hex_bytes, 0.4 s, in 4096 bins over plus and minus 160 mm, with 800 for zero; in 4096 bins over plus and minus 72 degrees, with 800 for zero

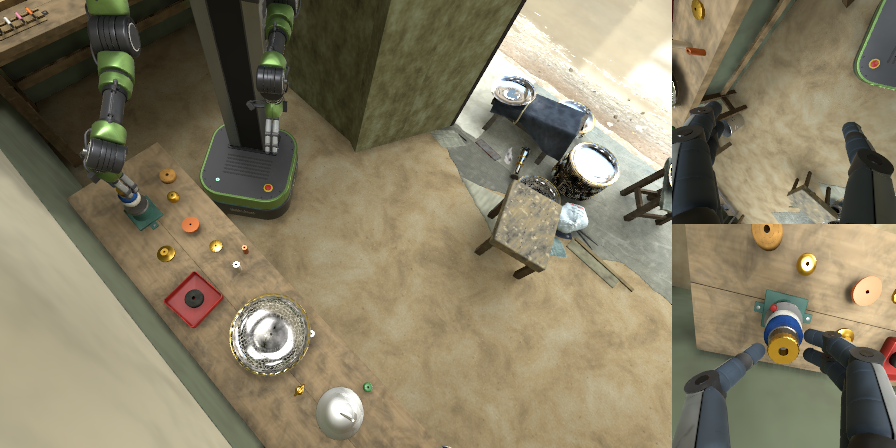R -551 1045 550, 0 100 0, 89 0 -46, 41, tips 0 -29 145, 12 30 146, -12 28 146. L -115 1069 776, -2 90 -43, 4 43 90, 126, tips 0 75 145, 12 -74 147, -12 -74 147. Base. Camera 1226, 8 91 40, 100 -9 0

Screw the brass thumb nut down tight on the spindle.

8087FA7FE7FD8062EEACF80080680E8008008008008008007FF8037FD800800800000800800800800800800800800800800800800
